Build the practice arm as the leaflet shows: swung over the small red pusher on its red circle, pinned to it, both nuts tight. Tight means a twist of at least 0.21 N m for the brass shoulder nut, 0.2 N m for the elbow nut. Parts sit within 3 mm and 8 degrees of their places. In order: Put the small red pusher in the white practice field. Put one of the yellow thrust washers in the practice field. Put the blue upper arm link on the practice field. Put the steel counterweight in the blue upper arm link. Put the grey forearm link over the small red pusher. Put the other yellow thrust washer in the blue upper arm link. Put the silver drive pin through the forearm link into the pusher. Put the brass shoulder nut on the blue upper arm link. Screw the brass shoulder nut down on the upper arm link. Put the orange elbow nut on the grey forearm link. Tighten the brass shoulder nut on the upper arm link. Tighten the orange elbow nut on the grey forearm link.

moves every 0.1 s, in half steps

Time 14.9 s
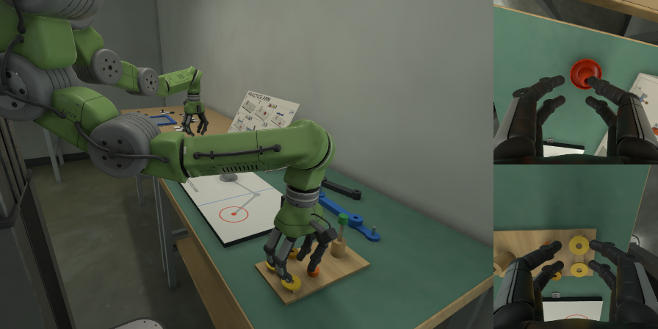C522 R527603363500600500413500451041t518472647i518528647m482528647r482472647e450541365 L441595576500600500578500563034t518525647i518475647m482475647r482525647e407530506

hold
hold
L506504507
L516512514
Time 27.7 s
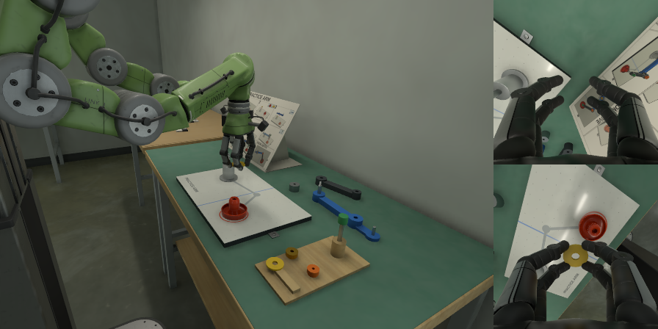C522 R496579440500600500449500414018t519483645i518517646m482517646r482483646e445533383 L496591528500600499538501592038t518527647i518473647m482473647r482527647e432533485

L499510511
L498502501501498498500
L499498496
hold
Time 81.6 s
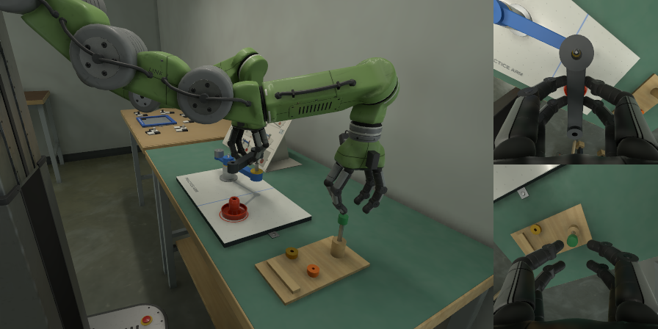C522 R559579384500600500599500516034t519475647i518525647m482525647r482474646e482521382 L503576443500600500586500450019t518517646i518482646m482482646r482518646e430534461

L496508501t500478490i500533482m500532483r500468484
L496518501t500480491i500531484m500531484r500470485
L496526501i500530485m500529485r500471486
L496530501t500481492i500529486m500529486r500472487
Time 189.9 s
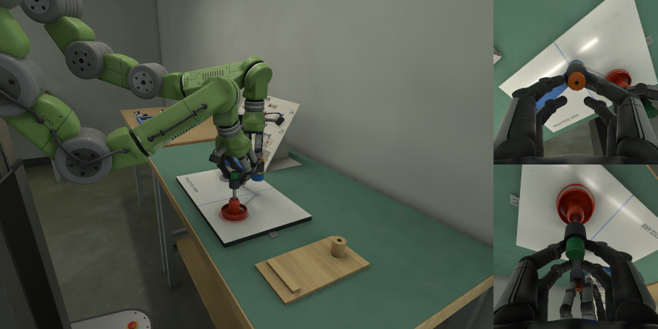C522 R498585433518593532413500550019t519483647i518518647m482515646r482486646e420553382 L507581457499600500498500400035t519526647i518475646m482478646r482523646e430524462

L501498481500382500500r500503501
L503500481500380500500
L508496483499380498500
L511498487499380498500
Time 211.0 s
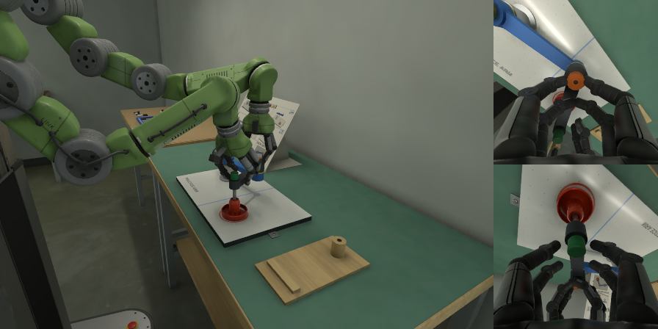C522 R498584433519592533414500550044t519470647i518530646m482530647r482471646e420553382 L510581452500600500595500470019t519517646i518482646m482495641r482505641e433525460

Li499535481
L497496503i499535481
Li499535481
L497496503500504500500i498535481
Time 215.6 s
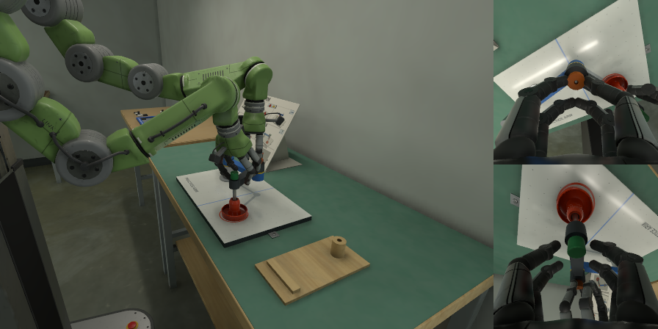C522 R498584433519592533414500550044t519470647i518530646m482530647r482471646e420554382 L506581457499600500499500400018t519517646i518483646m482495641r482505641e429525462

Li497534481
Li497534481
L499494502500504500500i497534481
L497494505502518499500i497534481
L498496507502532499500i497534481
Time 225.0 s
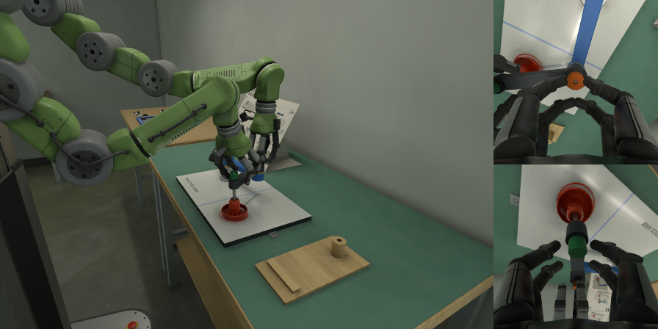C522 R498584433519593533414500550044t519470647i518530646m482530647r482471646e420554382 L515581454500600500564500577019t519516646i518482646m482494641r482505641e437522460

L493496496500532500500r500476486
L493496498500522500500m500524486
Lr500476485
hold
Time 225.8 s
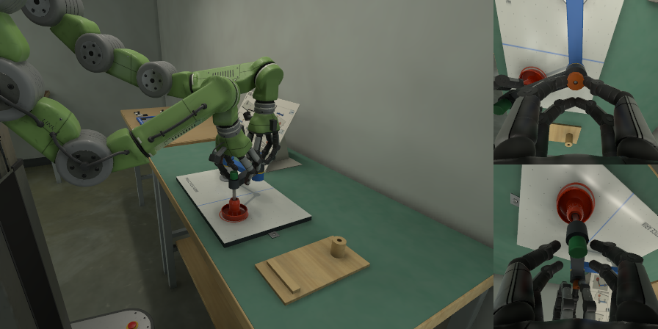C522 R498584433519592533414500550044t519470647i518530646m482530647r482471646e420554382 L514581453500600500581500558018t519516646i518482646m482495642r482504642e437523460

hold
Li500535481m500523486
hold
L496496501500504500500
L494496500500516500500t499476488i500534482m500522487r500478487
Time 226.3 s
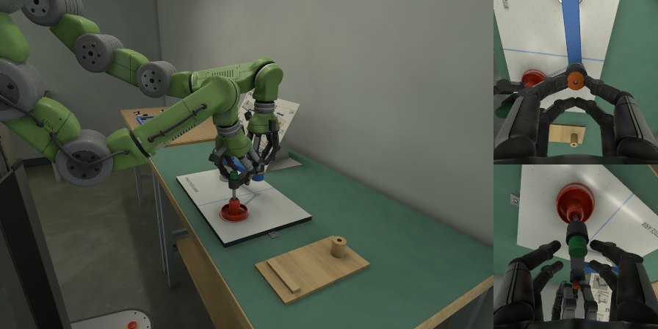C522 R498584433519592533414500550044t519470647i518530646m482530647r482471646e420554382 L514581453500600500584500555019t519517646i518482646m482495642r482505642e437523460

L493498498500528500500
L493496498500522500500
hold
hold
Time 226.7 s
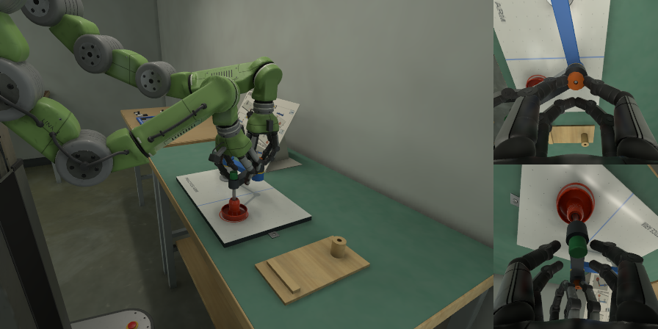C522 R498584433519592533414500550044t519470647i518530646m482530647r482471646e420554382 L513581452500600500590500543019t519517646i518482646m482495642r482505642e436523459

L494498500500516500500
L491498498500528500500
L494496500500522500500
hold
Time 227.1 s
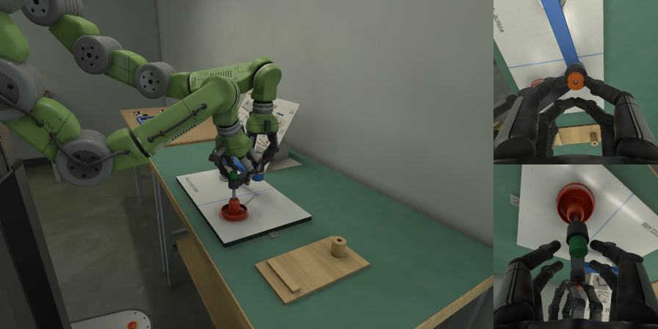C522 R498584433519592533414500550044t519470647i518530646m482530647r482471646e420554382 L512581452500600500595500531019t519517646i518482646m482495642r482505642e436523459

hold
hold
hold
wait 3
L494496500499518498500
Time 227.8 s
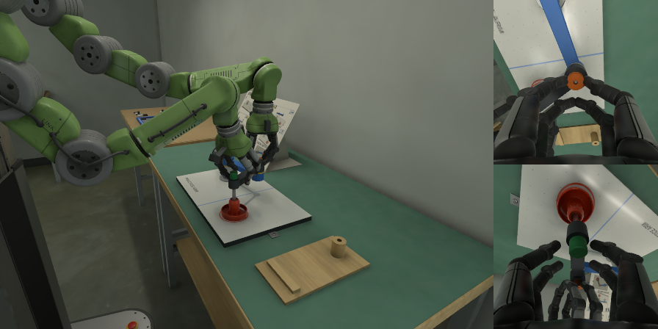C522 R498584433519592533414500550044t519470647i518530646m482530647r482471646e420554382 L512581452500600500596500529019t519517646i518482646m482495642r482505642e436523459

L492496500499530498500
L492496500500522500500
hold
hold
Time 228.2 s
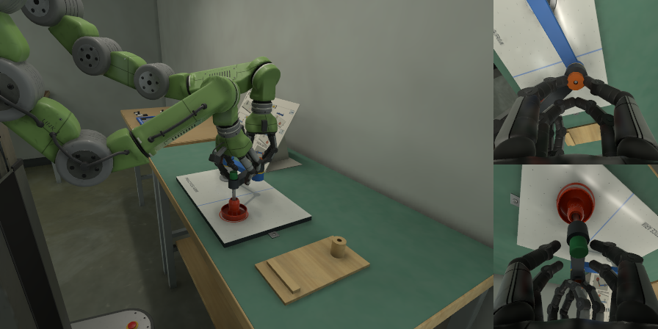C522 R498584433519592533414500550044t519470647i518530646m482530647r482471646e420554382 L512581452500600500598500517019t519517646i518482646m482495642r482505642e435524460

L494496500500518500500
L492496500500530500500
L492496500502524499500
hold
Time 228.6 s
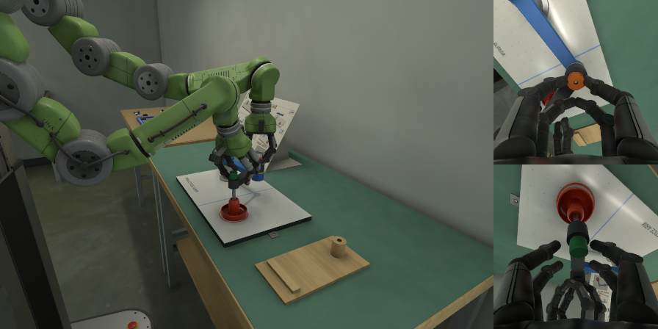C522 R498584433519592533414500550044t519470647i518530646m482530647r482471646e420554382 L511581452500600500600500503019t519517646i518482646m482495642r482505642e434524459

L496496501500502500500
hold
hold
L494496502500518500500
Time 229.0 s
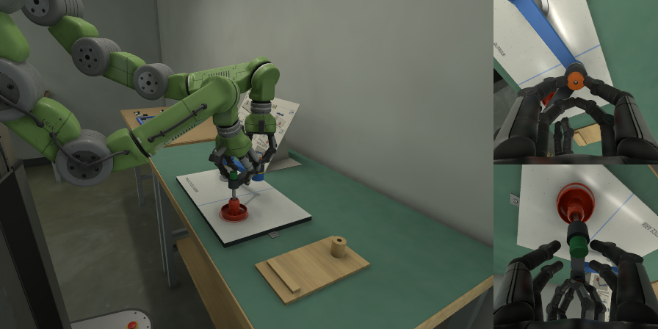C522 R498584433519592533414500550044t519470647i518530646m482530647r482471646e420554382 L511581452500600500600500502019t519517646i518482646m482495642r482505642e434524459

L492496500500534500500
L492496500500526500500
L494496502
hold
hold
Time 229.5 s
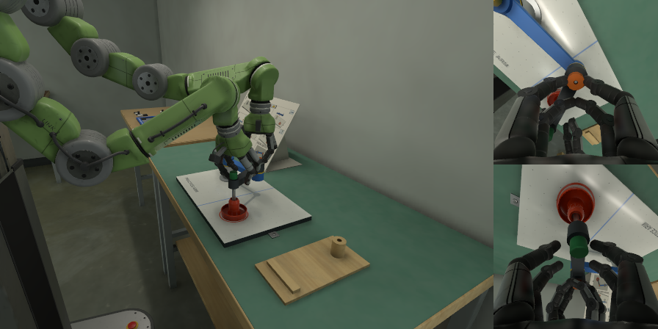C522 R498584433519592533414500550044t519470647i518530646m482530647r482471646e420554382 L511581452500600499599500488019t519517646i518482646m482495642r482505642e434525460

L492496502502522499500
L490496503502538499500
L492496502500528500500
L494496502500512500500
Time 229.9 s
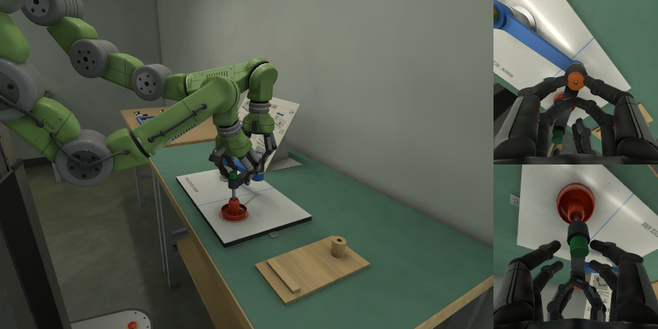C522 R498584433519592533414500550044t519470647i518530646m482530647r482471646e420554382 L510581452500600500596500472019t519517646i518482646m482495642r482505642e433525460

hold
hold
R496482501 L496496501500498500500t499481492i500527488m500517491r500483491
R496462501 L498496501500494500500t500493498i500510497m500506497r500494497
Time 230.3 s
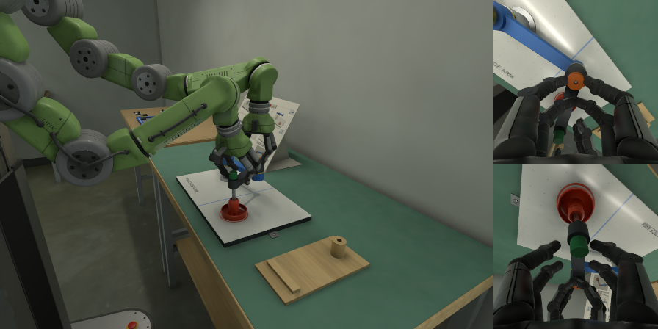C522 R498583433519593533414500550044t519470647i518530646m482530647r482471646e420554382 L510581452499600500596501472019t519517646i518482646m482495642r482505642e433525460

R498438501 Lt500501500i500499500m500499500r500501500
R500426494499502502500 Lt500501500m500499500r500501500
R511436474493508506500 Lt500502500i500499500m500499500r500501500
R525458449489514511500 Li500498500m500498500r500502500
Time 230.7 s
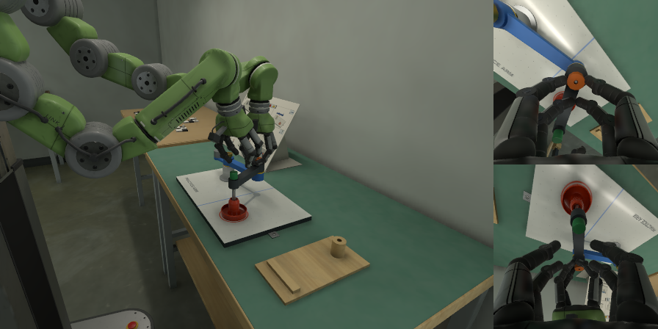C522 R499570430518593531415499553044t519470647i518530646m482530647r482471646e426549384 L510581452499600500596501473024t520520647i518480646m482492643r482507643e433525460

R539478425484522517500 Lt500505500i500495500m500492501r500508501
R547490408481526520500e550450492 L498496501t499507499i500493499m500487502r500514502e502500501
R549498399479528520500e549438488 L496484501t499505500i500496500m500487503r500514503e502502501
R549498399476528519500 L494466502t499501500i500499500m500490502r500511502
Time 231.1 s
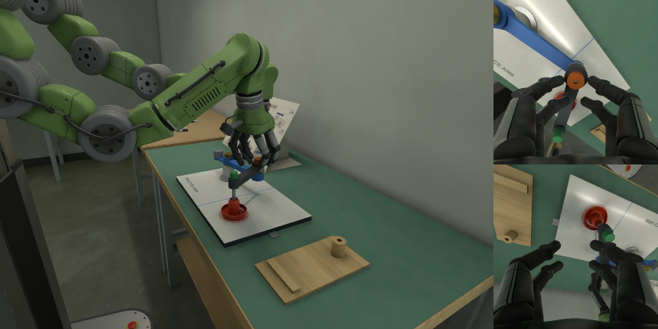C522 R508567411509598516426496567044t519470647i518530646m482530647r482471646e435539382 L510579452499600500596501473036t519526646i518474646m482482645r482518645e433525460

R541498410477524515500 L490446507499498498500m500494502r500506502
R533498426480520512500 L480436518500494500500
R521498450486514508500 L458448543500488500500m500498501r500502501
R511496472491508505500 L437470565500482500500r500501500
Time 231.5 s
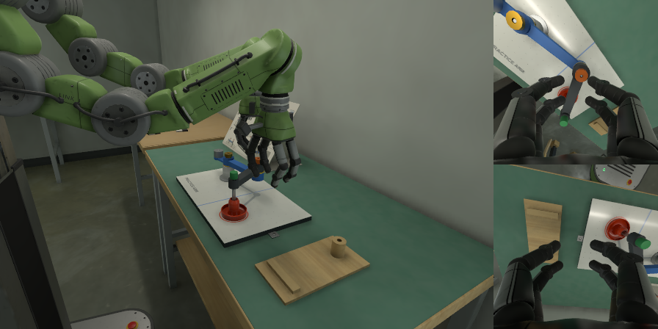C522 R516568395501600503437498578044t519470647i518530646m482530647r482471646e444531381 L506568456501600500597499478034t518525647i518475646m482476646r482524647e431525462

R501496489 L423490580499478502500
L417496588499474502500
R496498501498500499500 L415500590501474504500
L415500590501474504500
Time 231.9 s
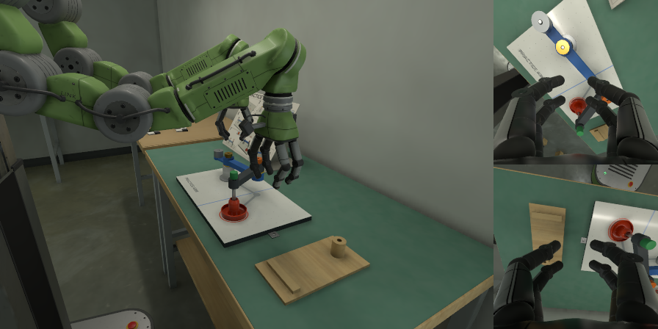C522 R517567393500600501438500579044t519470647i518530646m482530647r482471646e445530380 L489567474501600500600499495034t518525647i518475646m482475647r482525647e416532469

L417500588501474504500
L417500590501474502500
R498498501 L415500590501474502500
L415500590501474504500
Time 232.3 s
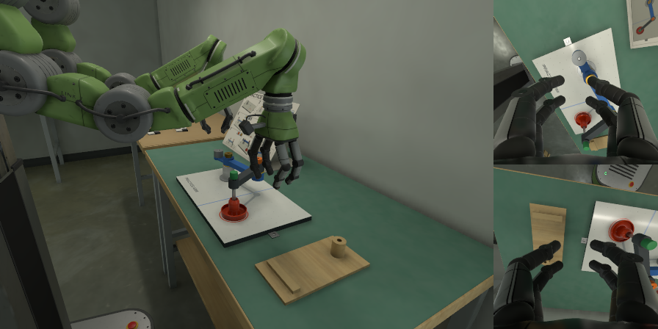C522 R517567393500600500438500579044t519470647i518530646m482530647r482471646e445530380 L472567493501600499599499514034t518525647i518475646m482475647r482525647e402533475

L415500588501474504500
L418502585501476502500
L426502577501478502500
L439500563501482502500
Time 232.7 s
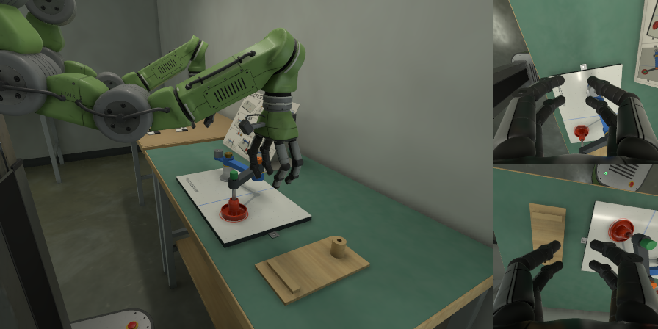C522 R517567394500600500438500579044t519470647i518530646m482530647r482471646e445530381 L456567510501600499595499531034t518525647i518475646m482475647r482525647e391533478

L458500543501488502500
L475500523502492501500
L488500510
L495498504501500502500
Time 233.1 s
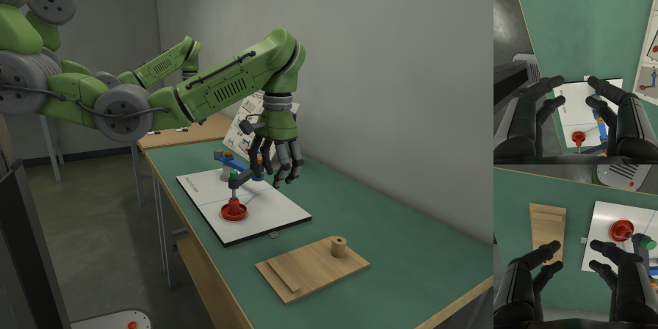C522 R517567394500600500438500579044t519470647i518530646m482530647r482471646e445530381 L450567516501600500593499537034t518525647i518475646m482475647r482525647e388533479

hold
hold
L498500499
hold
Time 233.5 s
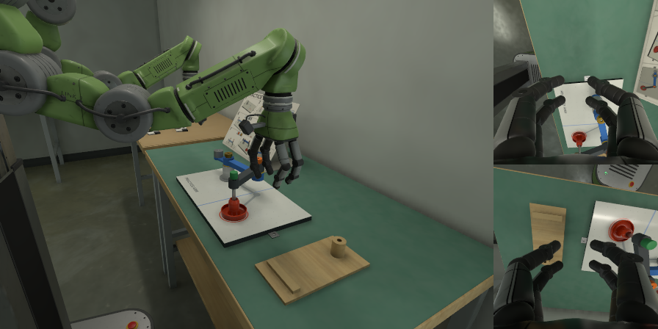C522 R517567394500600500438500579044t519470647i518530646m482530647r482471646e445530381 L450567517500600500593500537034t518525647i518475646m482475647r482525647e388532479

hold
hold
hold
hold
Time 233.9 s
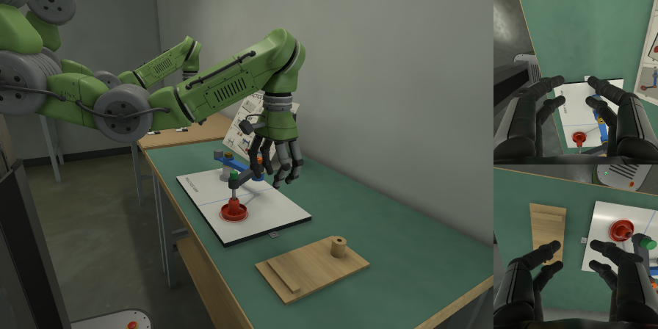C522 R517567394500600500438500579044t519470647i518530646m482530647r482471646e445530381 L450567517500600500593500537034t518525647i518475646m482475647r482525647e388532479

hold
hold
hold
hold
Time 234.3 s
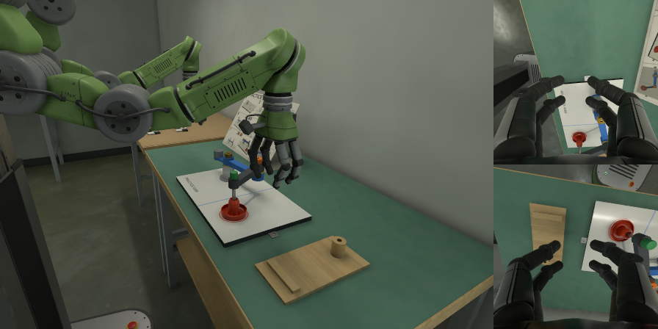C522 R517567394500600500438500579044t519470647i518530646m482530647r482471646e445530381 L450567516500600500593500537034t518525647i518475646m482475647r482525647e388532479

done
